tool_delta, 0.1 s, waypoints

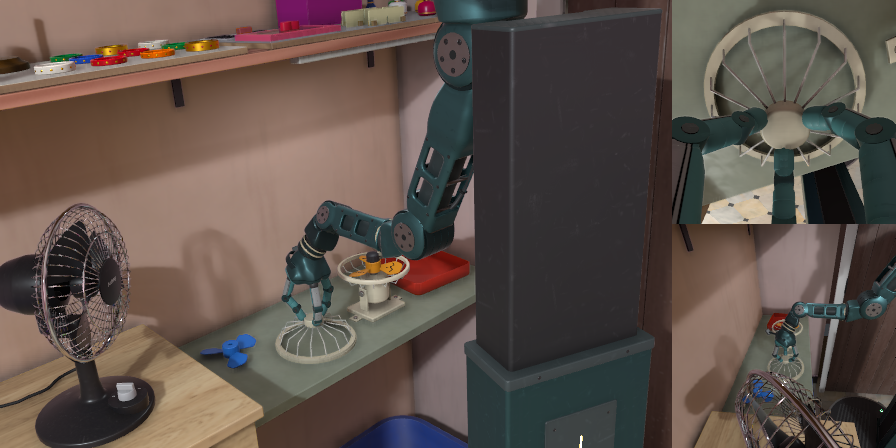R -112 700 1336, 0 100 1, 97 0 -22, 33, tips 0 -25 151, 23 13 151, -21 12 151. Base. Camera 1549, -3 34 94, 100 9 0

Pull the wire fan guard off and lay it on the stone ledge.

R498503506501501499486t500503499i495497499m505498499 B500500500
